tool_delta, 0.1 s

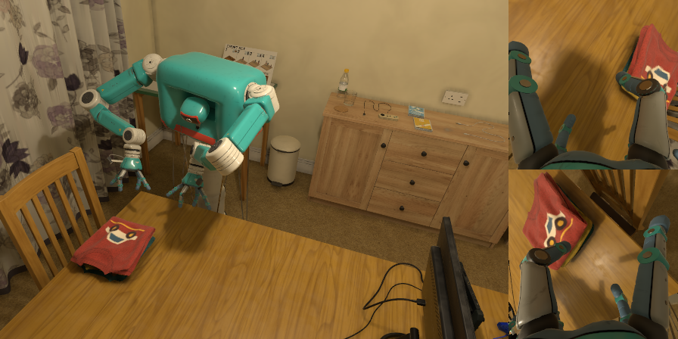R -449 918 1156, -5 84 -53, 39 51 77, 86, tips 0 -49 124, 91 0 113, 0 50 123, -96 0 109. L -197 917 1072, -19 83 -53, -39 -55 -74, 86, tips 0 49 123, 96 0 108, 0 -50 123, -96 0 108. Base. Camera 1056, 4 56 83, 100 -7 0

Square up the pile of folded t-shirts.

R499501495499500499499t500500500i504500496m500500500r500500500 L504499495501501499499t500500500i500500500m500500500r500500500 B500500500
